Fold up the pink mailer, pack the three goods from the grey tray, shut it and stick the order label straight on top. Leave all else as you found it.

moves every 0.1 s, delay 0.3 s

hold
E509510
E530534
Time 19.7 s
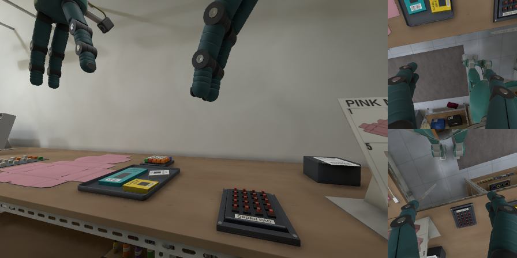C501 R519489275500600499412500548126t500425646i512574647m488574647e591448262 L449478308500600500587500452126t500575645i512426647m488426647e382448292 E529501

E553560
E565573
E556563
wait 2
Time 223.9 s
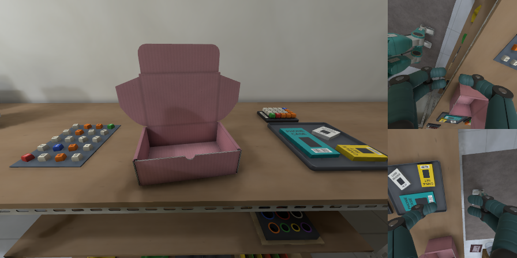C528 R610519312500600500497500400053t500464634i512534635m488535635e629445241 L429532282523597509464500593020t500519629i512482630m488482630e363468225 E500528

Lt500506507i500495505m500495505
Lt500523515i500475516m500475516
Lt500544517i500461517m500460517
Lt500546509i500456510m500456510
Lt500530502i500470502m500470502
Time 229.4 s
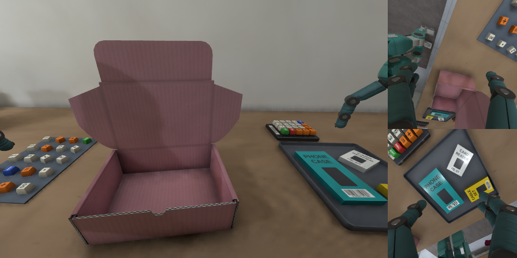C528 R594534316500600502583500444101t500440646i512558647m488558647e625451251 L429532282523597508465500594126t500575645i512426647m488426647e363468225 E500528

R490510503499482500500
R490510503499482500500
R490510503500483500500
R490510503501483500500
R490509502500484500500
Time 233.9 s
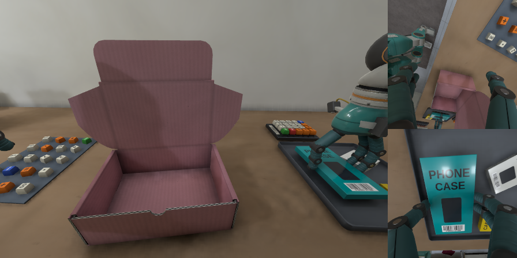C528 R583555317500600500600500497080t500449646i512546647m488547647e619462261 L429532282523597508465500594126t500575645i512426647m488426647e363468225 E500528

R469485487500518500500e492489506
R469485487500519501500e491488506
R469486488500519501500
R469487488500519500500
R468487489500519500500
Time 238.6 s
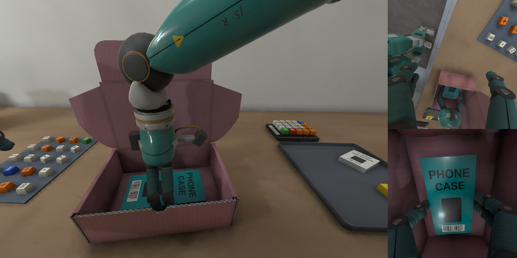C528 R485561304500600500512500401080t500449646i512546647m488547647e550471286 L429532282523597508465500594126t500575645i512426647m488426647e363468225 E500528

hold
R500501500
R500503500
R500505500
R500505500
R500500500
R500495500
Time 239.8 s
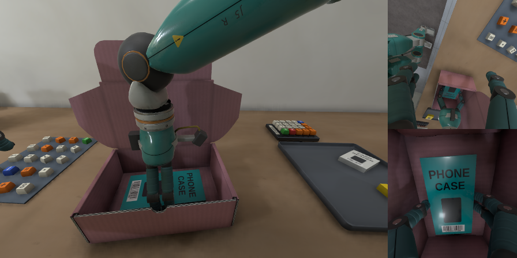C528 R485561304500600500512500401080t500449646i512546647m488546647e550471286 L429532282523597508465500594126t500575645i512426647m488426647e363468225 E500528

R500497500t500504500i500497500m500497500
R500496500t500499500i500501500m500501500
Rt500498500i500502500m500502500
Rt500497500i500503500m500503500
Rt500496500i500504500m500504500
hold
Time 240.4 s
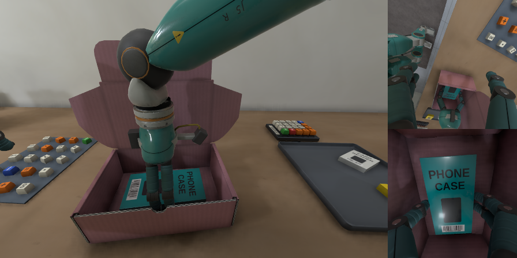C528 R485560304500600500512500401082t500448646i512547647m488547647e550470286 L429532282523597508465500594126t500575645i512426647m488426647e363468225 E500528

Rt500499500i500503500m500503500
Rt500501500i500502500
hold
Rt500501500i500501500
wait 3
R500482500
R501463500
R507455497
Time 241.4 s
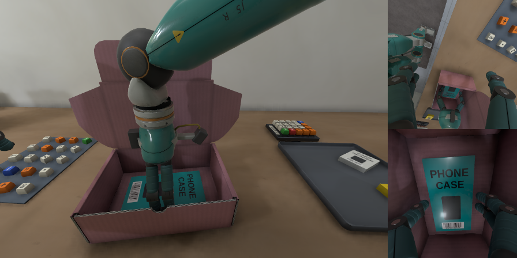C528 R485560304500600500512500401089t500446646i512552647m488552647e550470286 L429532282523597508465500594126t500575645i512426647m488426647e363468225 E500528

R514459492t500505500i500496500m500497500
R526463490500501500500i500495500m500496500
R536469489t500505500m500496500
R545481493499501500500i500495500m500496500
R550492499499502500500t500502500i500496500m500495500
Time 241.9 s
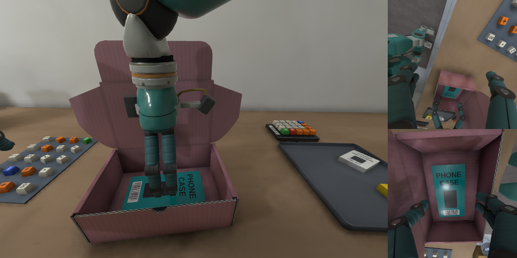C528 R487545302500600500512500401089t500446646i512552647m488552647e556459286 L429532282523597508465500594126t500575645i512426647m488426647e363468225 E500528

R553497502499503500500t500502500
R553499503499503499500t500503500
R553499503t500500499i500499500m500499500e542494483
R552499503500502499500t500504500i500495500m500496500e541494480
R552500503500503500500t500499500i500499500m500499500e541496478
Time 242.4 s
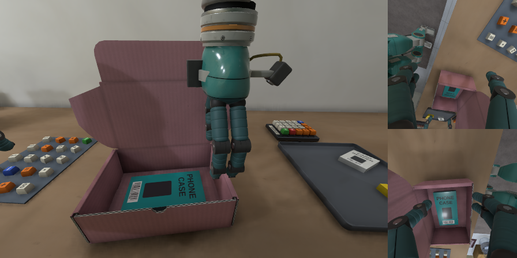C528 R512534299499600500508500400076t500452646i512545647m488545647e581450282 L429532282523597508465500594126t500575645i512426647m488426647e363468225 E500528

R553502502t500504500i500497500m500497500
R553504501500502500500t500501500i500502500m500502500
R553505500500503499500t500501500
R552506499499503499500t500499500
R552508498499503499500
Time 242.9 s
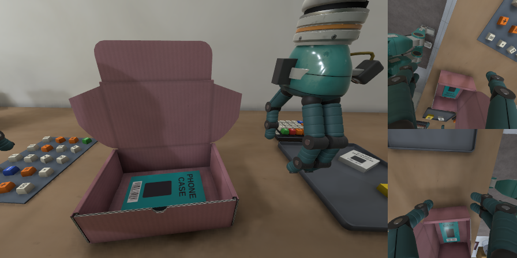C528 R541534301499600500504500400071t500454645i512542647m488543647e604448271 L429532282523597508465500594126t500575645i512426647m488426647e363468225 E500528

R552509498500503500500e525501472
R552510497500503500500e522500472
R551510497500503500500
R552510497500503499500
R552510497500503499500
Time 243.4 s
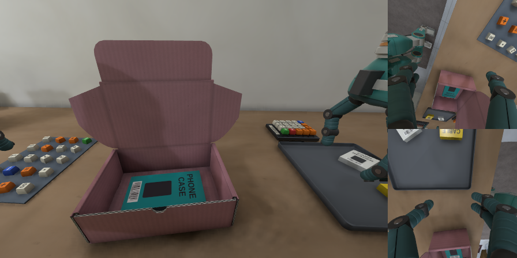C528 R569537301500600500499500400072t500455645i512544647m488544647e621449256 L429532282523597508465500594126t500575645i512426647m488426647e363468225 E500528

R552510497500503500500
R552511497500503500500
R548510497500503499500
R530506498
hold
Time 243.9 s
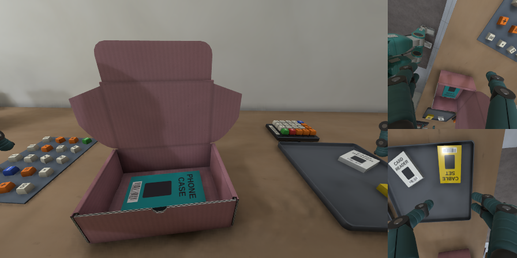C528 R595543300500600500494500400072t500455645i512544647m488544647e631451242 L429532282523597508465500594126t500575645i512426647m488426647e363468225 E500528

hold
hold
hold
hold
hold
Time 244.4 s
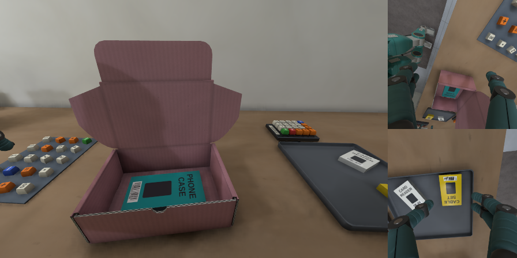C528 R611546299500600500490500400072t500455645i512544647m488544647e633452237 L429532282523597508465500594126t500575645i512426647m488426647e363468225 E500528

hold
hold
R500500501
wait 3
R502516501t500501500i500499500m500499500
R503531502e496508513
R503532502
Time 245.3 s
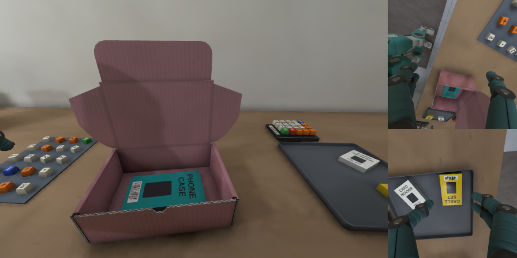C528 R611546299500600500490500400072t500455645i512544647m488544647e633452237 L429532282523597508465500594126t500575645i512426647m488426647e363468225 E500528

R502523502
R501519500
R500515500
R499509500
R500503500
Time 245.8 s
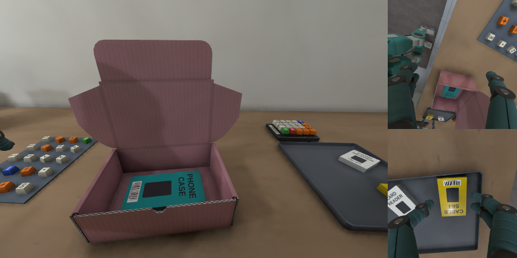C528 R612558300500600500490500400071t500455645i512543647m488544647e631456242 L429532282523597508465500594126t500575645i512426647m488426647e363468225 E500528

hold
Rt500504500i500496500m500496500
R500500500t500505500i500495500m500495500
Rt500505500i500495500m500495500
Rt500505500i500495500m500495500
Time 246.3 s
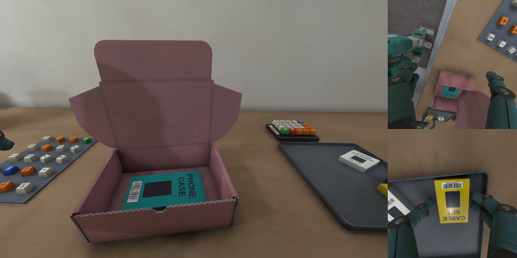C528 R612562300500600500490500400071t500455645i512543647m488544647e631458244 L429532282523597508465500594126t500575645i512426647m488426647e363468225 E500528

Rt500505500i500495500m500495500
Rt500505500i500495500m500495500
Rt500505500i500495500m500495500
Rt500501500i500499500m500499500
Rt500504499i500497499m500497499
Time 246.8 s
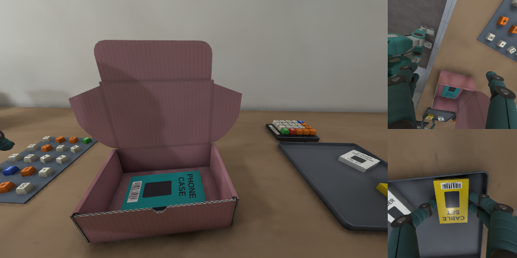C528 R612562300500600500490500400057t500462645i512537647m488537647e631458244 L429532282523597508465500594126t500575645i512426647m488426647e363468225 E500528

Rt500508499i500495499m500495499
Rt500510499i500493499m500493499
hold
Rt500509498i500492499m500492499
hold
R500501500
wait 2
R500483500
R496467501
R483463502
R468470501500499500500
R456477502500498500500
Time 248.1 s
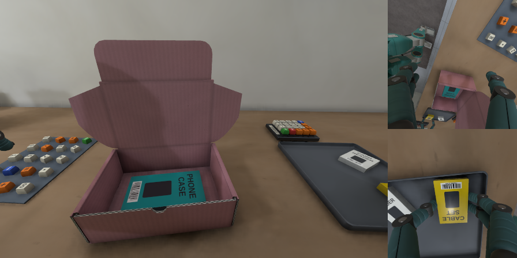C528 R612560300500600500490500400053t500465645i512535647m488535647e631457243 L429532282523597508465501594126t500575645i512426647m488426647e363468225 E500528

R450484503500497500500
R447486503500497501500e485494523
R446486502500497501500e483493525
R447485502500497500500e481494526
R447486502499497500500e479496527
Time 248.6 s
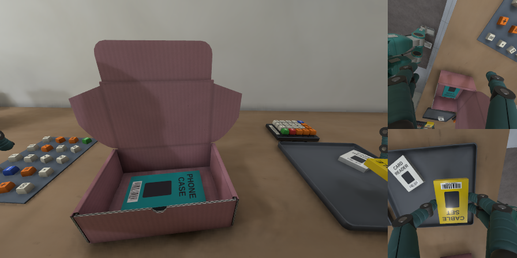C528 R594545301500600500493500400053t500465645i512535647m488535647e629452244 L429532282523597508465500594126t500575645i512426647m488426647e363468225 E500528

R447486503500498501500e476495527
R447488502500498501500e473495527
R447489501500497500500
R447490501500497500500
R446494501500497501500
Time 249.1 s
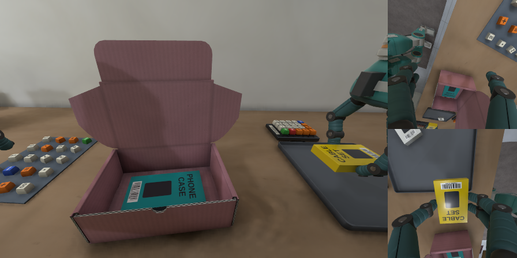C528 R565537302500600500498500400053t500465645i512535647m488535647e618449259 L429531282522597508465500594126t500575645i512426647m488426647e363468225 E500528

R446497500
R445499499500498500500e458499525
R445500499500498500500e454500523
R445502498500498501500e454503519
R446502498500498501500
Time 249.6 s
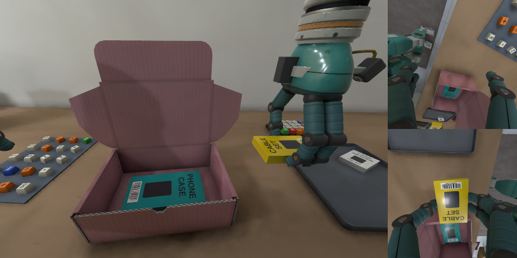C528 R536533302500600500503500400053t500465645i512535647m488535647e600448273 L429532282522597508465500594126t500575645i512426647m488426647e363468225 E500528

R446503498500498500500
R446503498501498500500
R445502498501497501500
R446502499
R446502498500498500500
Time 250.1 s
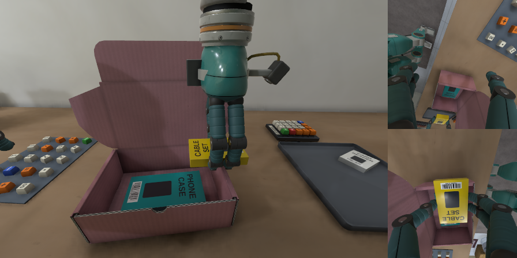C528 R506534300500600499507499400053t500465645i512535647m488535647e574450284 L428532282522597508465500594126t500575645i512426647m488426647e363468225 E500528

R450502498500498500500
R469502499
R489501500
hold
hold
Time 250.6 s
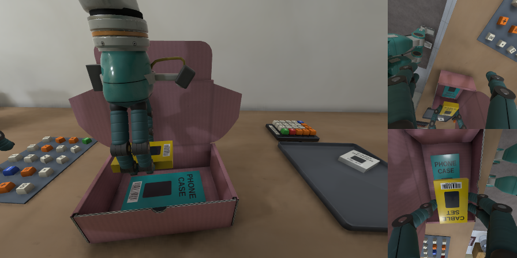C528 R477535299500600499511499401053t500465645i512535647m488535647e547455285 L429532282522597508465500594126t500575645i512426647m488426647e363468225 E500528

hold
hold
R501516508500499500500
R501532514
R500538510
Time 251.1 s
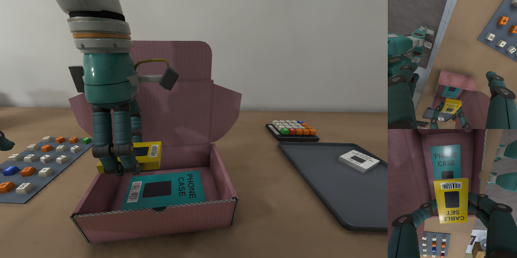C528 R474535299500600500511500401053t500465645i512535647m488535647e545456285 L429532282523597508465500594126t500575645i512426647m488426647e363468225 E500528

R499533504
R500531500
R500529500
R500518500
hold
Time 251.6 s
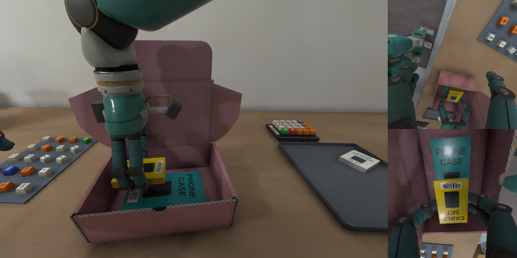C528 R474550303500600499512499401053t500465645i512535647m488535647e542466285 L429532282523597508465500594126t500575645i512426647m488426647e363468225 E500528

hold
hold
hold
R500500500
R500500499
hold
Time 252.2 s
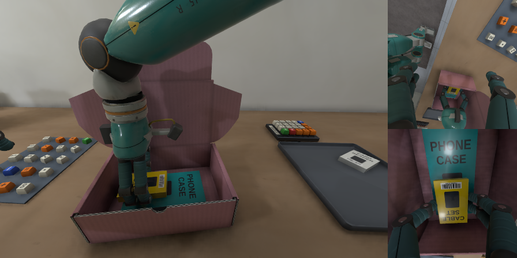C528 R475558303500600500512500401053t500465645i512535647m488535647e541471284 L429532282523597508465500594126t500575645i512426647m488426647e363468225 E500528

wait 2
R500501500
R500503500
R500504500
R500505500
R500505500
R500497500
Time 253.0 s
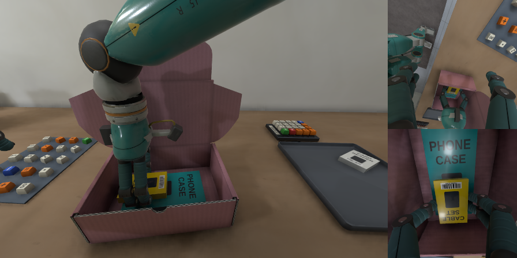C528 R475558303500600500512500401053t500465645i512535647m488535647e541471284 L429532282523597508465500594126t500575645i512426647m488426647e363468225 E500528

R500496500
hold
hold
hold
R500499500
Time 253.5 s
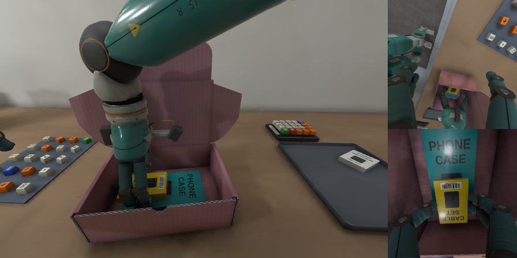C528 R475558303500600499512499401053t500464645i512535646m488535646e541471284 L429532282523597508465500594126t500575645i512426647m488426647e363468225 E500528

R500497500t500506499i500495499m500495499
R500496500t500501500i500499500m500499500
Rt500499500i500501500m500501500
Rt500498500i500503500m500503500
Rt500497500i500504500m500504500
Rt500497500i500504500m500504500
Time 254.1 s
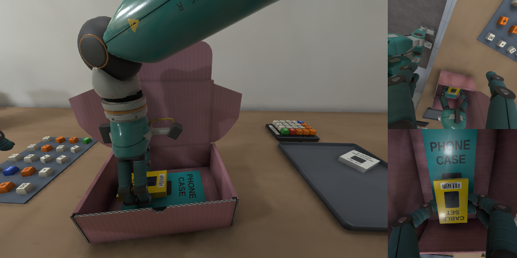C528 R475557303500600500512500401054t500464645i512535646m488535647e541470285 L429532282523597508465500594126t500575645i512426647m488426647e363468225 E500528

Rt500497500
hold
hold
hold
hold
hold
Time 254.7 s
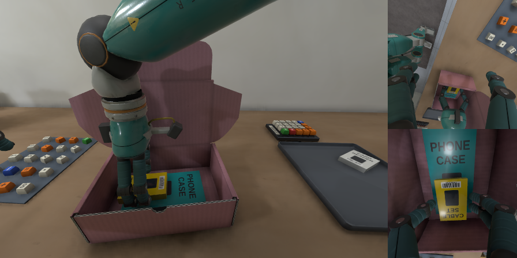C528 R475557303500600500512500401063t500459645i512540647m488540647e541470285 L429532282523597508465500594126t500575645i512426647m488426647e363468225 E500528

R501482500
R502463499
R511456495
R523460489t500499500i500501500m500501500
R535468489500499500500
R544477493
R550488498499498500500
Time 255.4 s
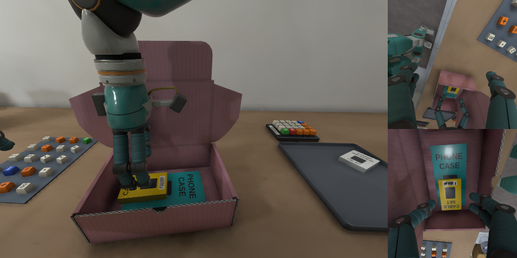C528 R478543301500600500512500401064t500459645i512540647m488540647e545462285 L429532282523597508465500594126t500575645i512426647m488426647e363468225 E500528

R552495502499497500500
R553499504499497499500
R553499504500497499500
R553499504500497499500
R553499505500497500500e544494483
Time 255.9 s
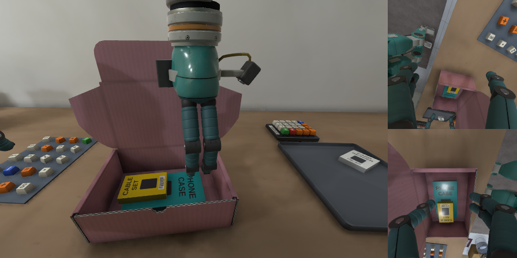C528 R503534299499600500516500401065t500458645i512540646m488540647e570452285 L429532282523597508465500594126t500575645i512426647m488426647e363468225 E500528

R553500505499497500500
R553500506
R553502507500498499500
R553503510500497499500
R552505512500496499500
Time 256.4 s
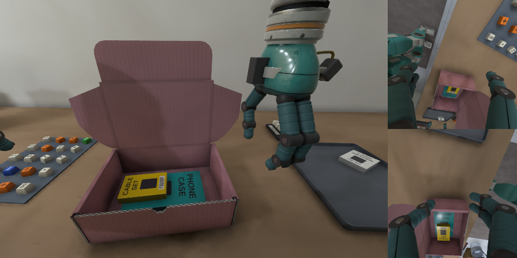C528 R532533302499600500521500402065t500458645i512540646m488540647e595449277 L429532282523597508465500594126t500575645i512426647m488426647e363468225 E500528

R551506514500496499500
R550507516500496499500e520502483
R549508518500496500500e516503486
R549509519500496500500
R549509520500496499500
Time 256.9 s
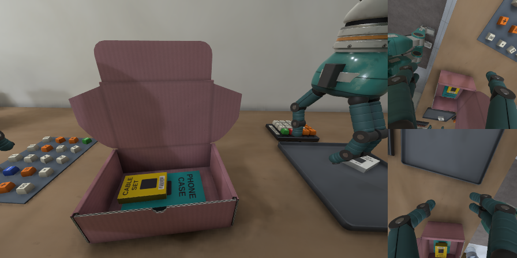C528 R560536309500600500527500404065t500458645i512540646m488540647e613451265 L429532282523597508465500594126t500575645i512426647m488426647e363468225 E500528

R548509519500496499500
R548509519500497500500
R549510519500497500500
R549510519500496499500
R549509520500496499500
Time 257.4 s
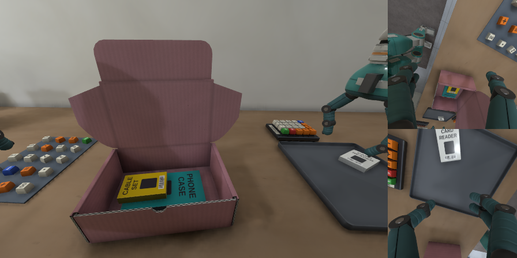C528 R587540319500600500534500406065t500458645i512540646m488540647e620454259 L429531282523597508465500594126t500575645i512426647m488426647e363468225 E500528

R544508518500496500500
R528506511
hold
hold
hold
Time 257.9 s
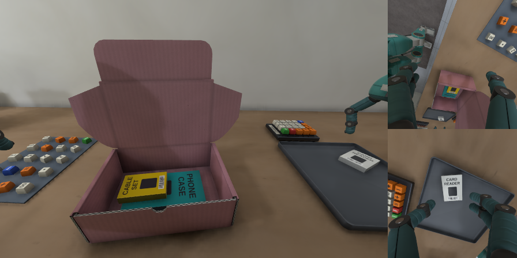C528 R612545329499600500540500408065t500458645i512540646m488540647e621461259 L429531282523597508465500594126t500575645i512426647m488426647e363468225 E500528

hold
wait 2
R499516500
R498530500500499500500
R499532500e494514507
R499524501
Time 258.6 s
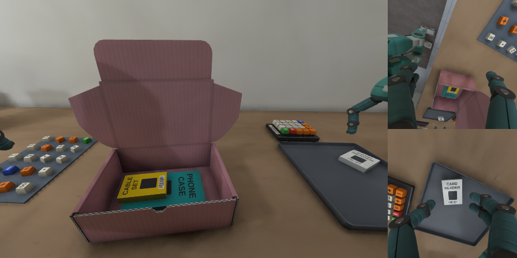C528 R612545330500600500540500408065t500458645i512540646m488540647e620462260 L429531282523597508465500594126t500575645i512426647m488426647e363468225 E500528

R500519500
R499517499
R500509500
hold
hold
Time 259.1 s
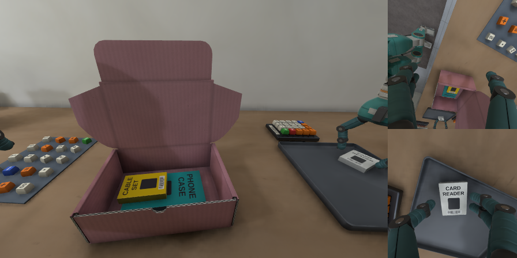C528 R612559330500600500541500409065t500458645i512540646m488540647e618469263 L429532282523597508465500594126t500575645i512426647m488426647e363468225 E500528

Rt500504500i500496500m500496500
Rt500505500i500495500m500495500
Rt500505500i500495500m500495500
Rt500505500i500495500m500495500
Rt500505500i500495500m500495500
Rt500505500i500495500m500495500
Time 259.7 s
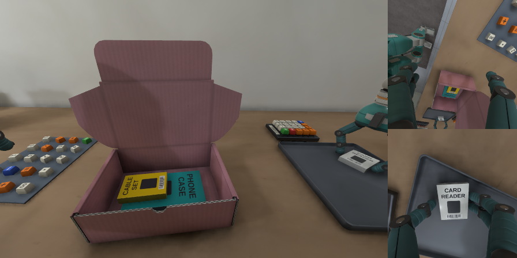C528 R612562330500600500541500409060t500461645i512538647m488538647e617470263 L429532282523597508465500594126t500575645i512426647m488426647e363468225 E500528

Rt500501500i500499500m500499500
Rt500504499i500497499m500497499
Rt500508499i500495499m500495499
Rt500510498i500493499m500493499
Ri500494499m500494499
Ri500493499m500492499
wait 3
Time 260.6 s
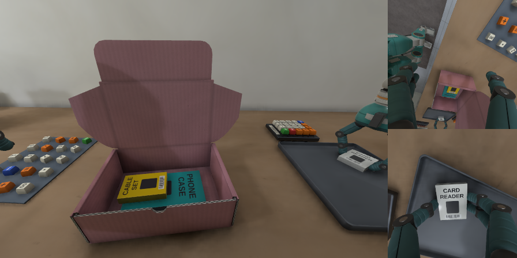C528 R612562330500600500541500409050t500466645i512533646m488533646e617470263 L429532282523597508465500594126t500575645i512426647m488426647e363468225 E500528

R500501500
hold
R500500500
hold
R500497500
R500484500
R497469499
R486466495500501500500
R473471490500502500500
R462479485500503500500
R456484482500503500500
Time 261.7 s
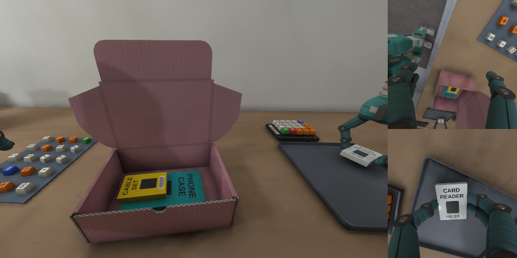C528 R611555330500600500541500409050t500466645i512533646m488533646e619467262 L429532282523597508465500594126t500575645i512426647m488426647e363468225 E500528

R453487481500503500500e498484499
R453487482500504500500
R453487482500504501500
R453487482500503501500
R453487481500503500500
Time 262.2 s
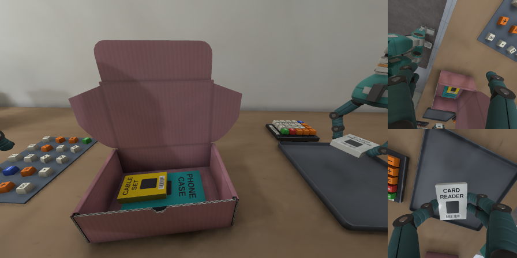C528 R591544322500600501536500407050t500466645i512533646m488533646e620457259 L429532282523597508465500594126t500575645i512426647m488426647e363468225 E500528

R452487482500503500500
R452488483500504501500e483491514
R452490484499504501500e479491516
R451492486499504500500
R450494489500504500500
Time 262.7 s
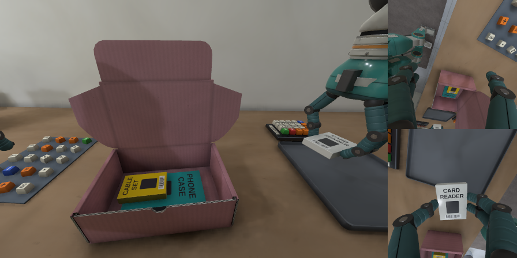C528 R566537311501600501531501405050t500466645i512533646m488533646e616452263 L429532282523597508465500594126t500575645i512426647m488426647e363468225 E500528

R449497491500503501500
R448499494500504501500
R448501497500504501500e459500522
R448503498500504501500
R448503499500504500500
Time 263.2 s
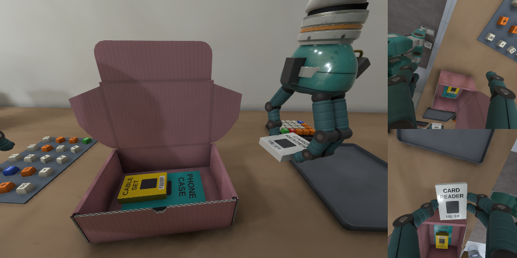C528 R539533304500600500524500403050t500466645i512533646m488533646e602449273 L429532282522597508465500594126t500575645i512426647m488426647e363468225 E500528

R448504499500504500500
R448504500501504501500
R452504500500504501500
R470502500
hold
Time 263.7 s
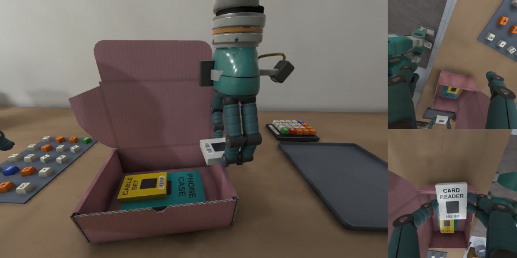C528 R510534302500600500516500401050t500466645i512533646m488533646e578451283 L429532282522597508465500594126t500575645i512426647m488426647e363468225 E500528

R500500500
hold
R500500500501500500500
hold
R500509504
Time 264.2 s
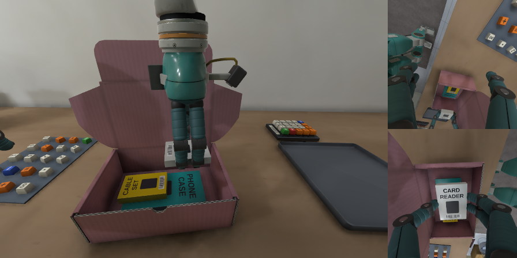C528 R497535302500600500513500401050t500466645i512533646m488533646e566453285 L429532282523597508465500594126t500575645i512426647m488426647e363468225 E500528

R501525510
R501535511
R500534506500499500500
R500531501
R500531500
